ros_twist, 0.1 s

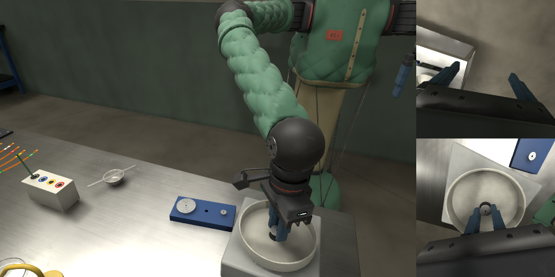R 1052 -226 88, 0 0 -100, -88 -47 0, 24. L 772 68 298, 0 0 -100, 0 100 0, 110. Camera 1417 -276 524, -82 -21 -53, -25 97 -1

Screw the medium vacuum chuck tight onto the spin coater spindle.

right_twist: {linear: {x: 0.000, y: 0.001, z: 0.000}, angular: {x: 0.01, y: 0.00, z: -0.09}}
right_gripper: {position: 0.049}
left_twist: {linear: {x: 0.000, y: 0.001, z: 0.000}, angular: {x: 0.00, y: 0.00, z: 0.00}}
left_gripper: {position: 0.110}
